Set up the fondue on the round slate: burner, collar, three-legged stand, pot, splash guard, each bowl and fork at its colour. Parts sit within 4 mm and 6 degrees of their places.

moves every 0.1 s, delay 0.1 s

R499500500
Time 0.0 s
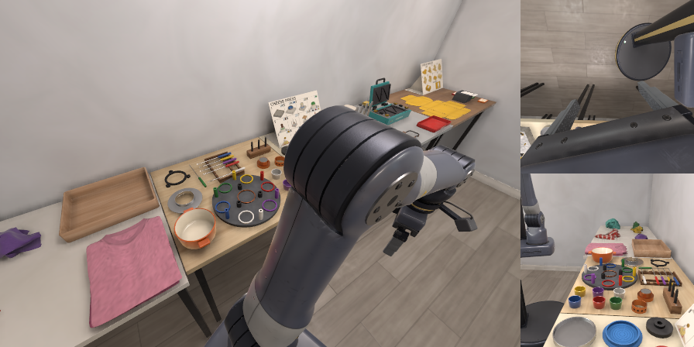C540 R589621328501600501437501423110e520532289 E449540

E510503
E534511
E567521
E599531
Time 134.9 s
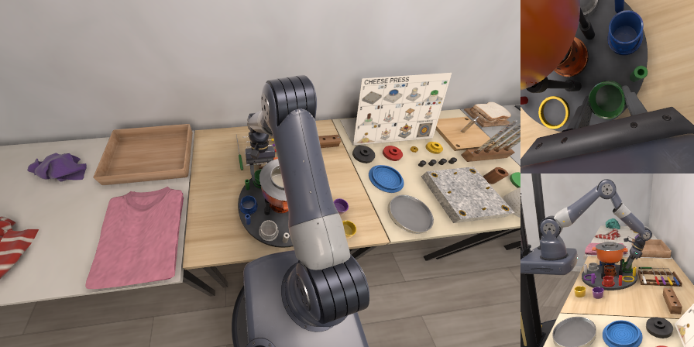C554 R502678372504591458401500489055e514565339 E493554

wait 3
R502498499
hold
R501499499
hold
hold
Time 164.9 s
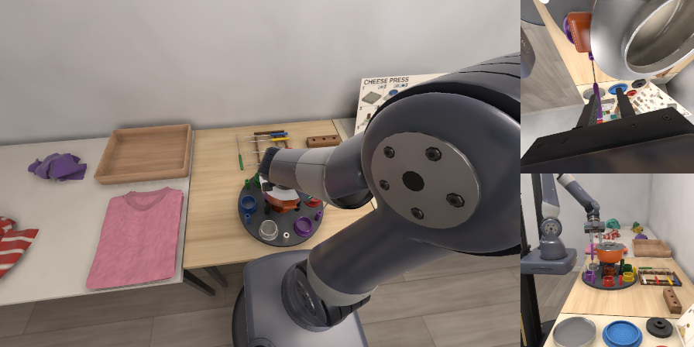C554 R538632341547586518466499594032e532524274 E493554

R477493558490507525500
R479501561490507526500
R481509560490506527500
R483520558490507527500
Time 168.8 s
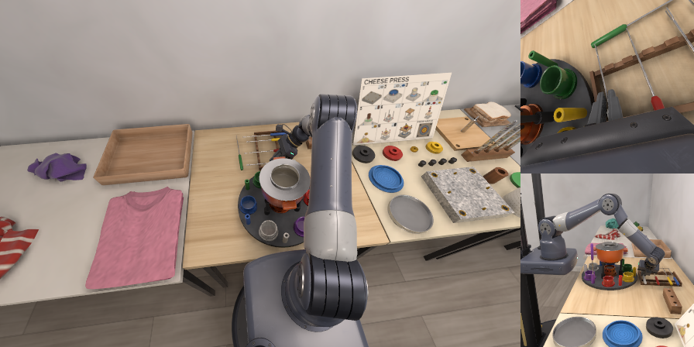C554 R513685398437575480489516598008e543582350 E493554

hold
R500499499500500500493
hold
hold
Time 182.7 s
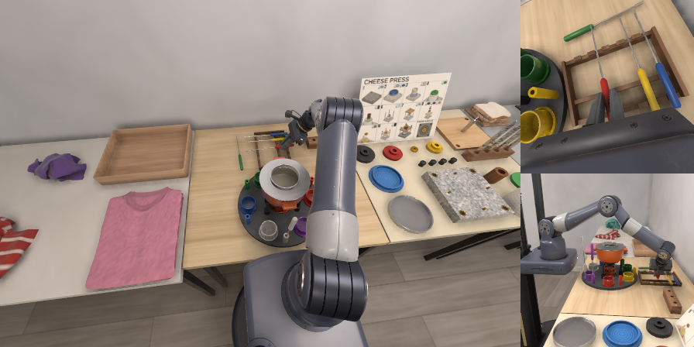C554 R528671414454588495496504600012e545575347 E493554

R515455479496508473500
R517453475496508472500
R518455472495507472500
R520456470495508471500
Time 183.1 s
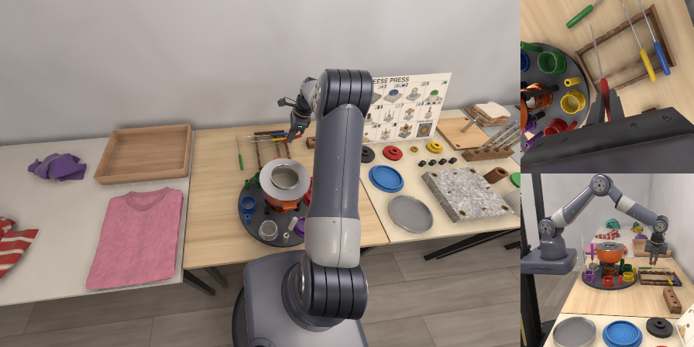C554 R534652404491599492511509599012e537555334 E493554

R520459468495508471500
R520464466495508471500
R520468464495507471500
R520473463495507472500
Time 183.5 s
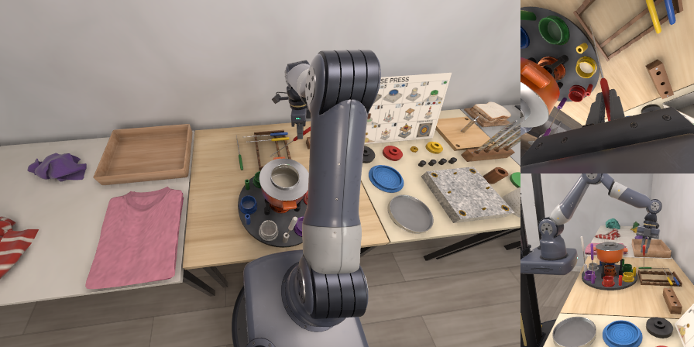C554 R542638392526595486525508597012e530545324 E493554

R520477462495507472500
R519482463495507473500
R518486464495506476500
R515490468496505481500
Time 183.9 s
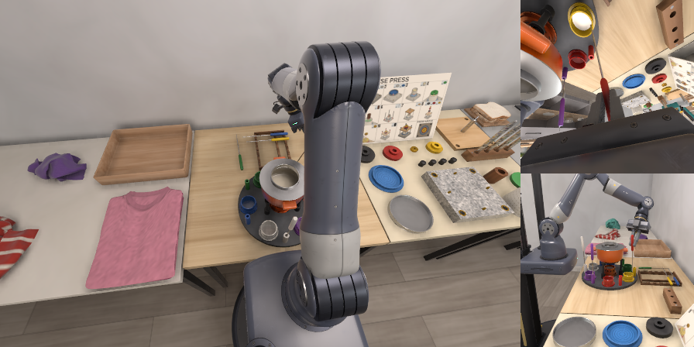C554 R550629376559577475537502593012e526541319 E493554

R512494474497503487500
R507497484498501493500
hold
hold
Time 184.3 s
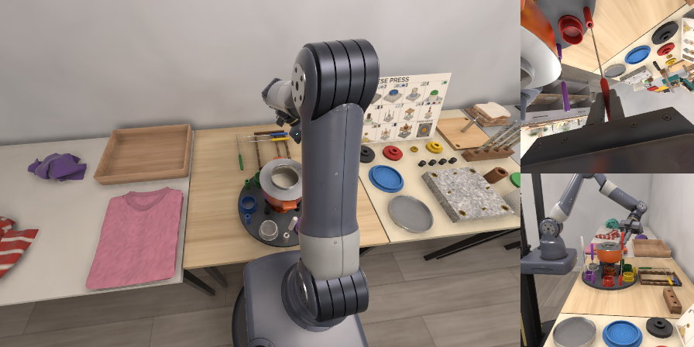C554 R554627367570565470540499592012e525540317 E493554

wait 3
R501500499
hold
R501500499
hold
hold
R500500499
R500502499
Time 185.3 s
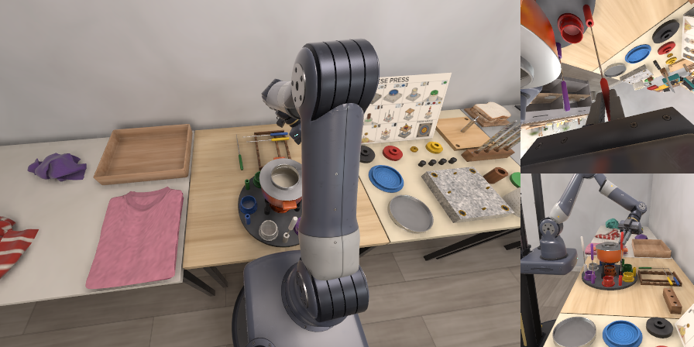C554 R554628367570565470540499592012e525540317 E493554

R500503499
R501503499
R501502499
R501502499
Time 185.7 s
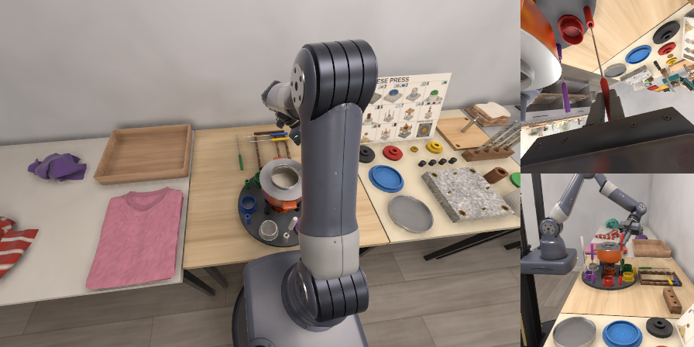C554 R554629367570565470540499592012e525541318 E493554

hold
R500501499
R500502499
R500504499
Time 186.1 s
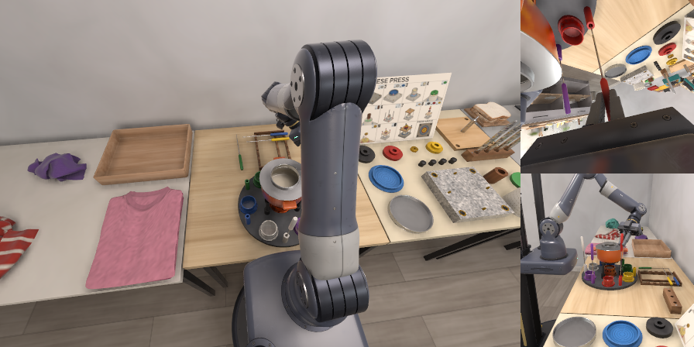C554 R554630367570565470540499592012e525541318 E493554

R501504499
R501502500
hold
hold
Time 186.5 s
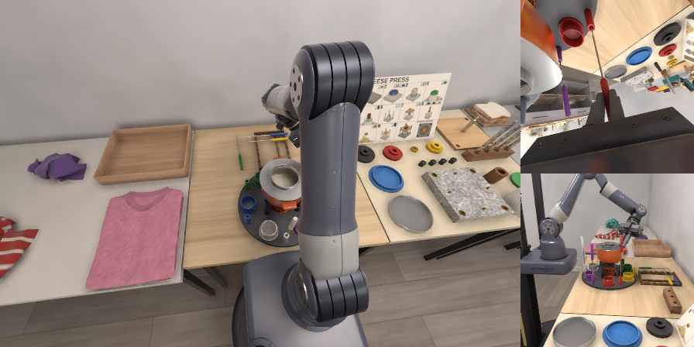C554 R554631367570565470540499592012e524542319 E493554

hold
R500512499
R500523499
R501525499
R501520499
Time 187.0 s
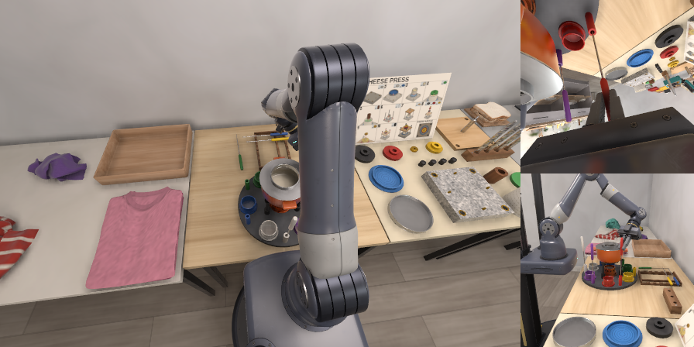C554 R554637367570565470540499592012e524545323 E493554

R501514499
R500507499
hold
hold
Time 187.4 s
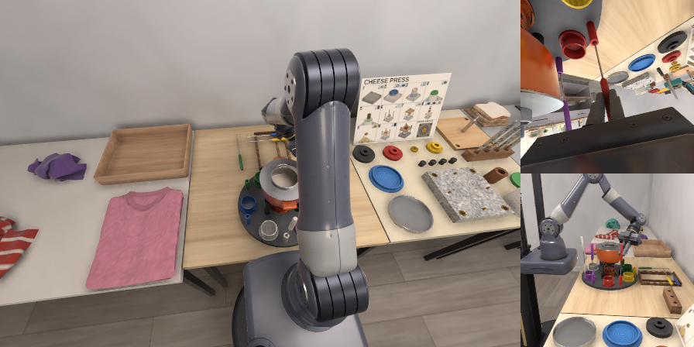C554 R554643367570565470540499592012e523547325 E493554

hold
R501499499500501500522
hold
R501500499500500500500
hold
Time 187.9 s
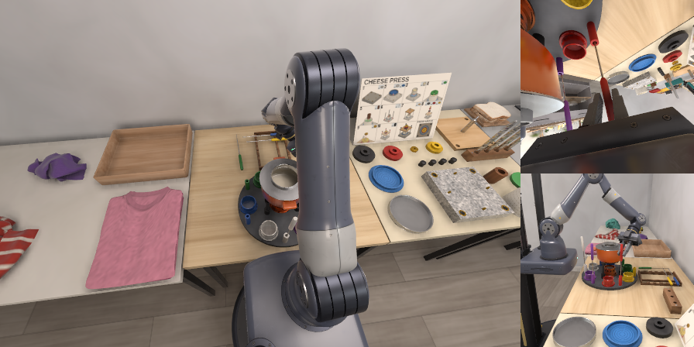C554 R554643367570565469541499591029e523547325 E493554

hold
hold
hold
hold
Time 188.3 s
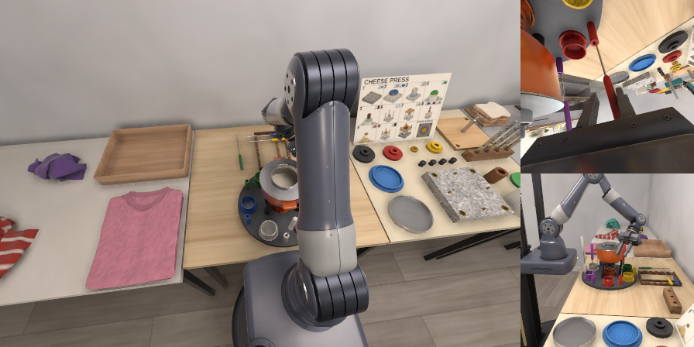C554 R554643367570565469541499591034e523547325 E493554

R490492504500499503500
R480487510501498506500
R473492523501496511500
R470504536502494517500
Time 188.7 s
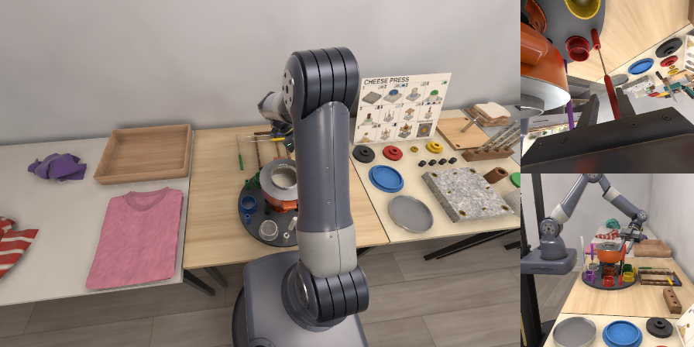C554 R544640375562573473536503593034e522546324 E493554

R469516547503491521500
R470525552504490523475
R470531557506489525500
R473532555508488525500
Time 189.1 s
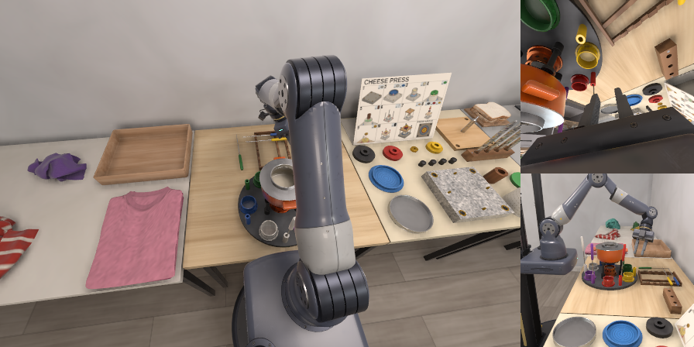C554 R531651398537592487520506598016e522554332 E493554

R474534555509487525500
R474535555511488524500
R475537556512488523500
R476536554513488521500
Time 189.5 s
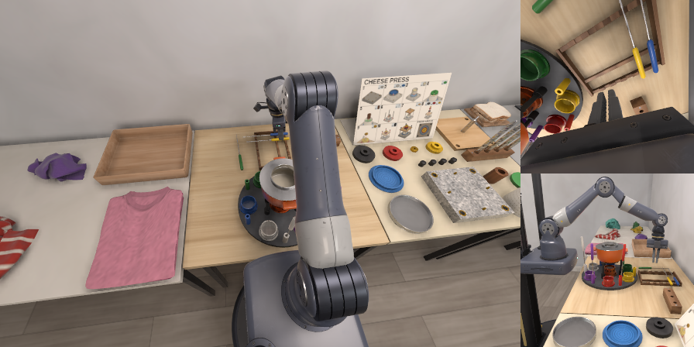C554 R521664419508600503503496600008e525567342 E493554

R478534550513489518500
R480531545513491515500
R484524535511493512500
R489518525509494509500
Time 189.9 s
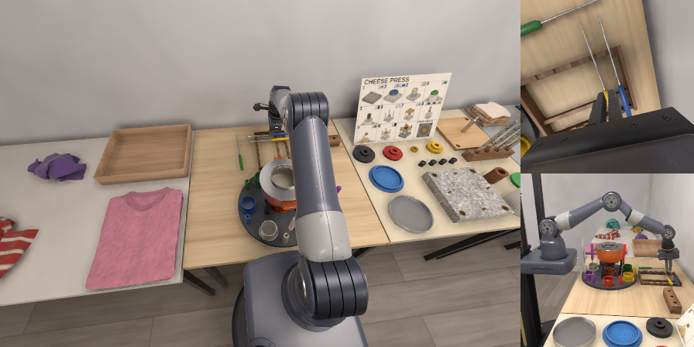C555 R512677438485597520491478597008e527583351 E493554

R495508513506497505500
R499503504
hold
hold
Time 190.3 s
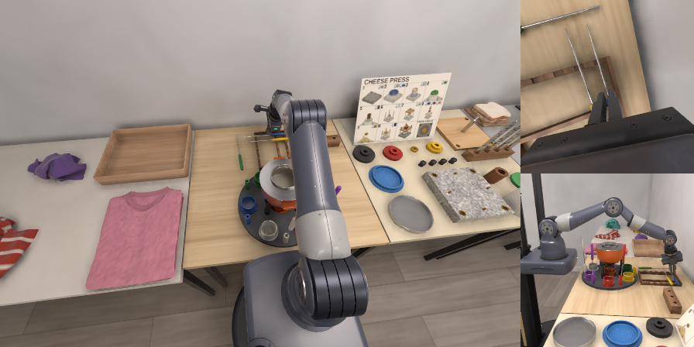C555 R511679442480595525490473596008e528587352 E493554

hold
R500501499500500501500
R499503499
R499504500
R499504501
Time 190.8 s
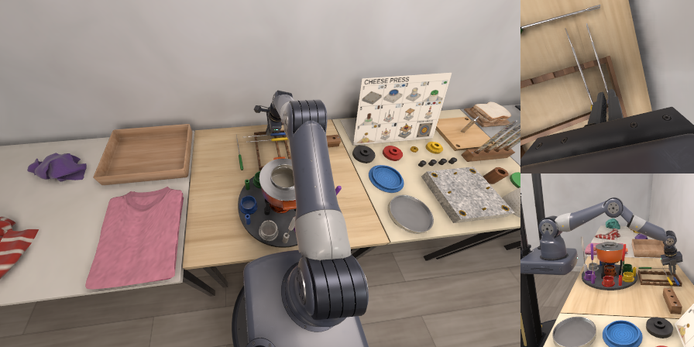C555 R511680442479595524490473596008e528588352 E493554

R499504500
R499505500
R499505500
R500505501
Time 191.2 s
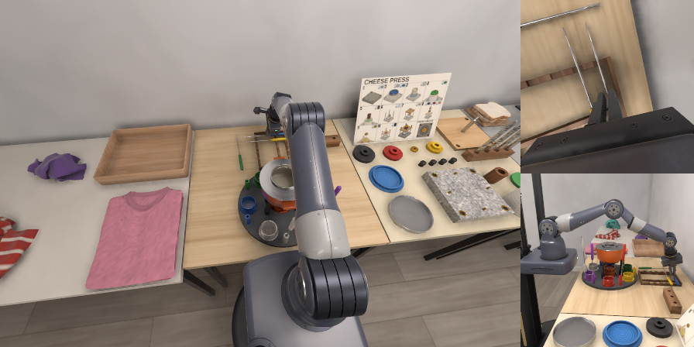C555 R510683443479595524490473596008e528590353 E493554

R500504501
R500504500
R499503500
R499502500
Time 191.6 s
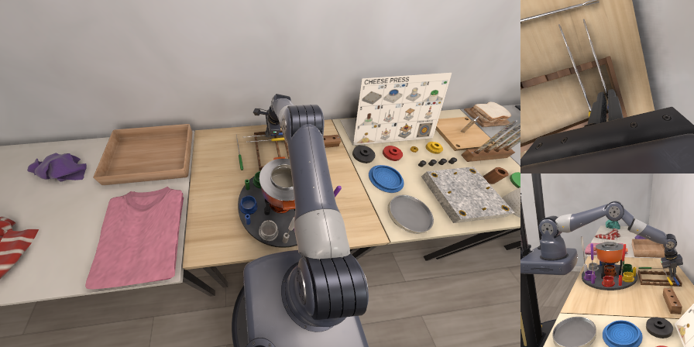C555 R510685443479595524490473596008e527592353 E493554

hold
hold
R501499499500500500493
hold
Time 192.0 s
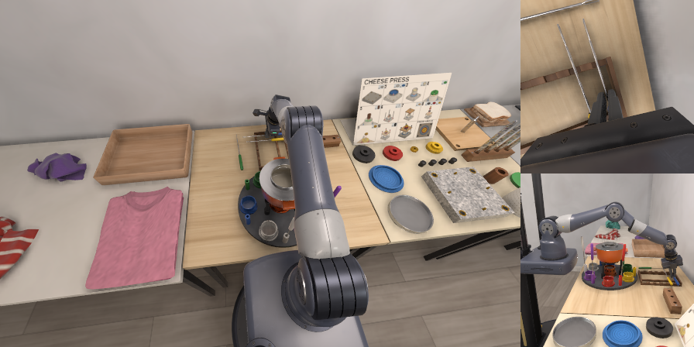C555 R510686443479595524490473596008e527592354 E493554

hold
hold
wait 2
R501487496500500496500
R501476491500501491500
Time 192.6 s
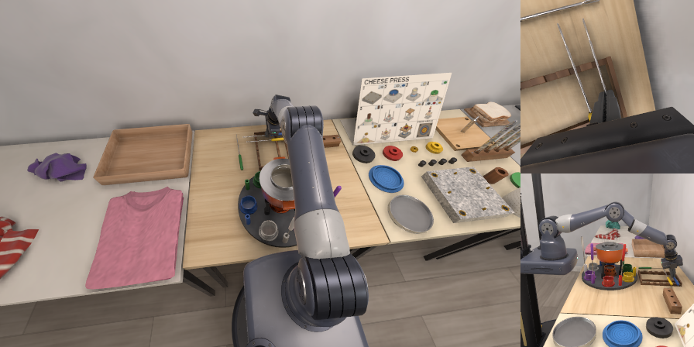C555 R510684443481595524489474596003e527591353 E493554

R497468477500502486500
R494468463500503482500
R492469455500503480500
R492473452499503480500
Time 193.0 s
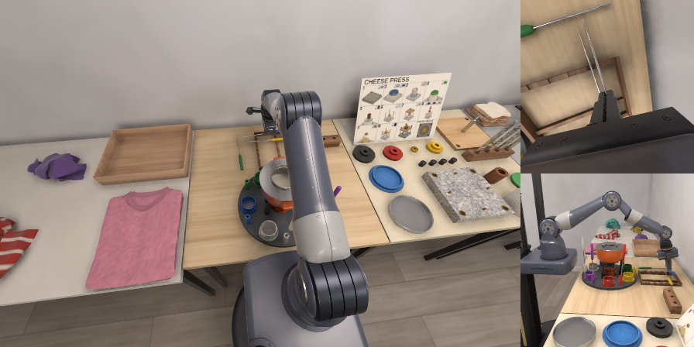C554 R508672432502597525487476596003e518571344 E493554

R492475450499503480500
R491475449499502480500
R491477449499502481500
R490479449499503480500
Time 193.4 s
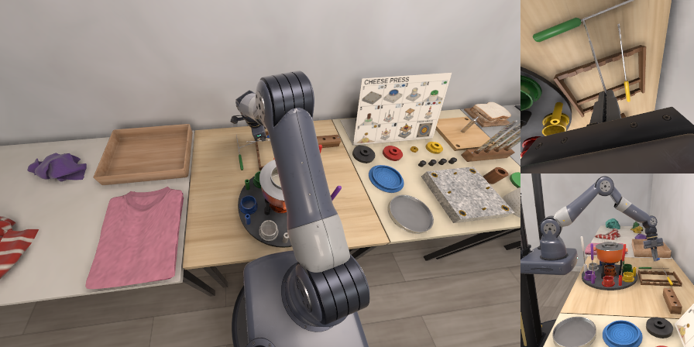C554 R504662410531592523485481597003e508557331 E493554

R490480449499503480500
R490480448500503480500
R489479446500503480500
R489479446499503480500
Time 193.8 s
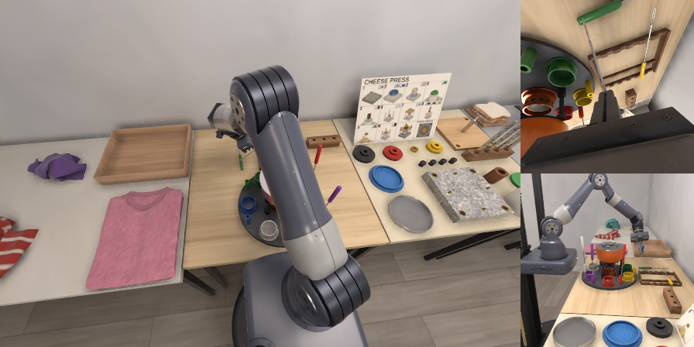C554 R499653389557580521484486598003e498552320 E493554

R490481447499503480500
R490482446499503480500
R492485445499504480500
R494487444499504481500
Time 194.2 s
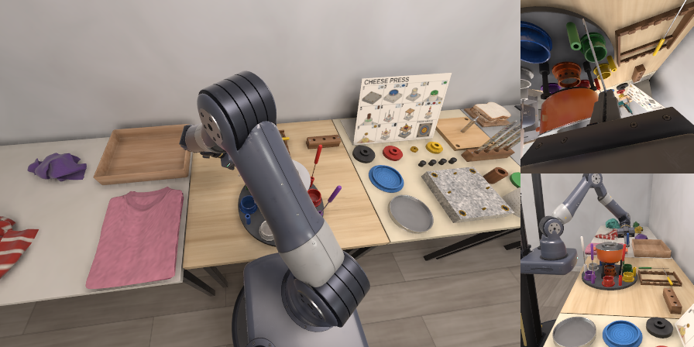C554 R494646366578560518484491598003e488551311 E493554

R496489443499503481500
R497491444499503480500
R497493447500503481500
R497495453500503483500
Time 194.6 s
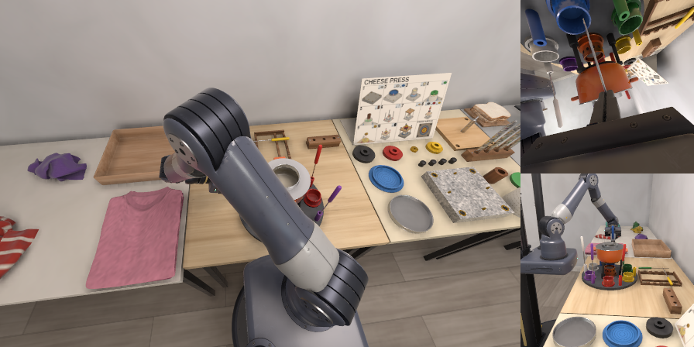C554 R491641342592535514486496599003e478554303 E493554

R499496463499503486500
R499498472499503490500
R500499485500502495500
R501500495
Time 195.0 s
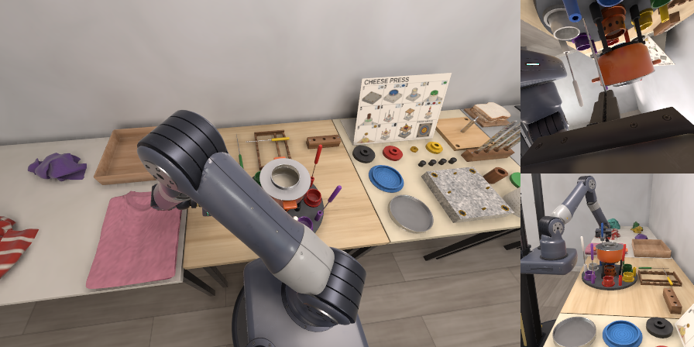C554 R490640328598519511489499599003e472558300 E493554

hold
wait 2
R501500499
R501502499
R501503499
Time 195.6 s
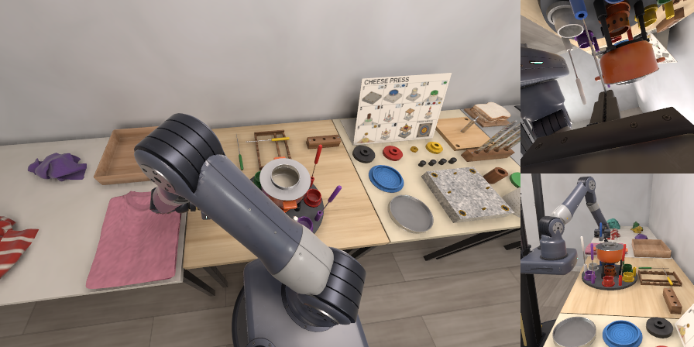C554 R490640327598518510490499599003e472559300 E493554

R501503500
R501502500
R501501500
R501501500
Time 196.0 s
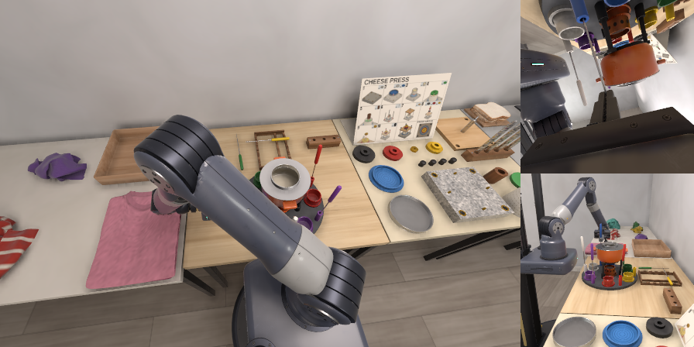C554 R490642327598518510490499599003e471559300 E493554

R501502500
R501503499
R501504499
R501503500
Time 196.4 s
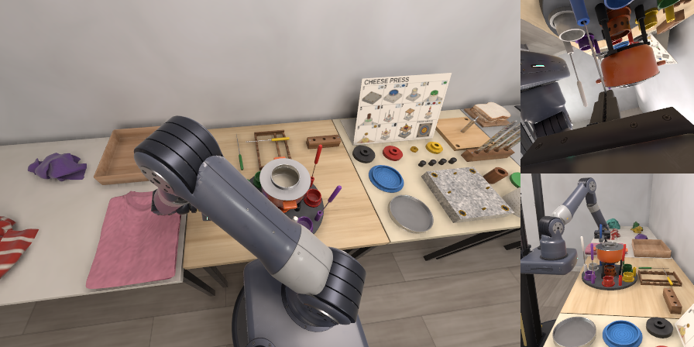C554 R490643327598518510490499599003e470560301 E493554

R501501500
hold
hold
R501512500
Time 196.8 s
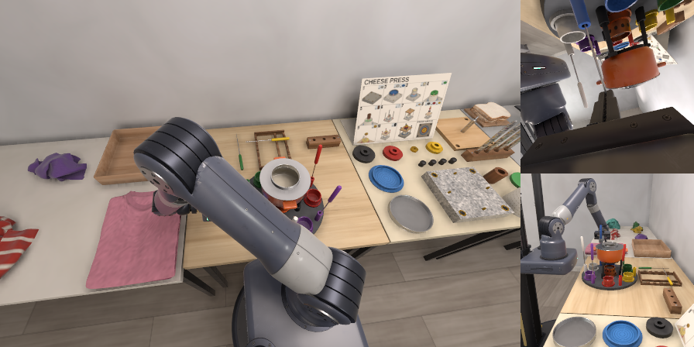C554 R490644327598518510490499599003e470561301 E493554

R501524500
R501525500
R501521499
R501514499
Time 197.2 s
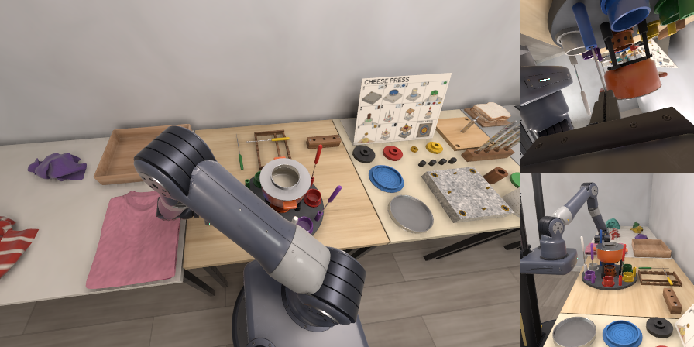C554 R490654327598518510490499599003e466568303 E493554

R501506500
hold
hold
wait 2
R501500499500500500527
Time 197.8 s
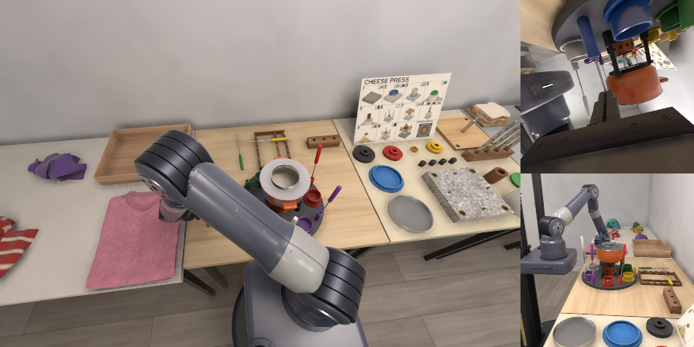C554 R490655328598518510490499599003e465569303 E493554

hold
hold
R501499500
hold
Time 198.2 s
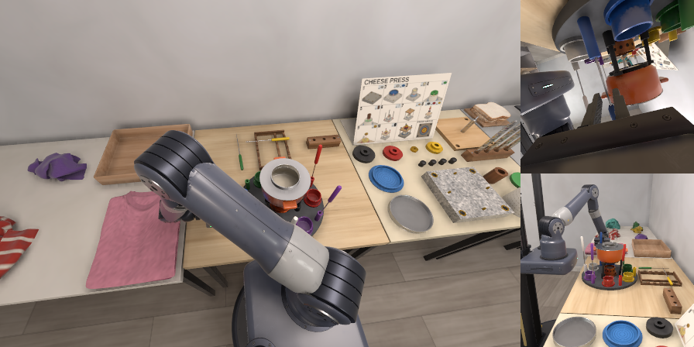C554 R490655327598518510490499599030e465569303 E493554

hold
hold
hold
hold
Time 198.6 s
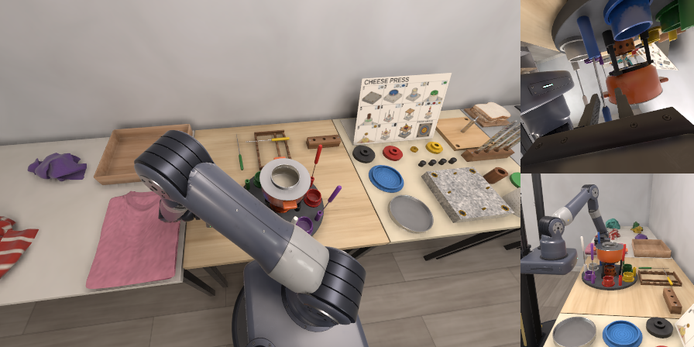C554 R490655327598518510490499599030e465569303 E493554

R492500500500500503500
R483500502500501506500
R481502510500501509500
R486505519499501512500
R495507529499500515500
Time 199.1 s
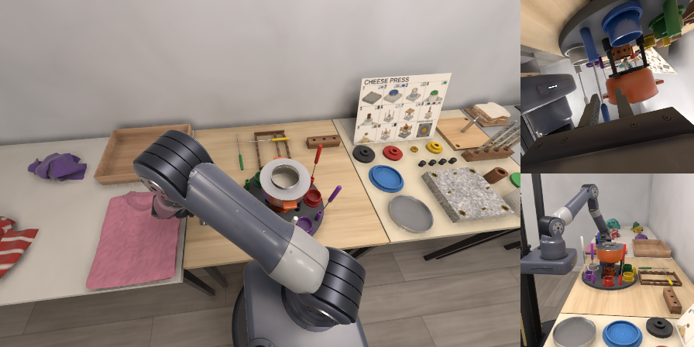C554 R483656332595530509491498600030e467568304 E493554

R503509537499500516494
R509511543499500517500
R514511546499499518500
R518511549499499520500
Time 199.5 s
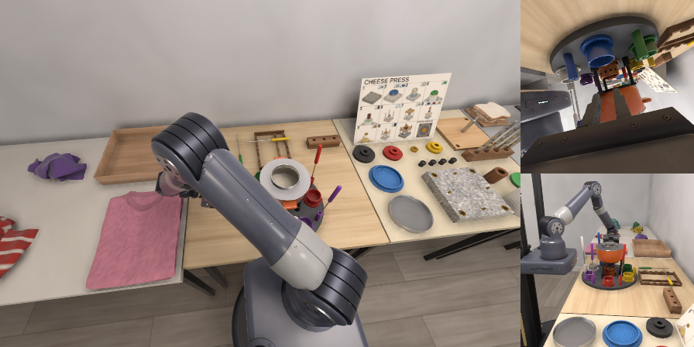C554 R485660348586550508492498600024e476563313 E493554

R520511548499499520500
R522511550499498520500
R523512548500498519500
R522511546500499519500
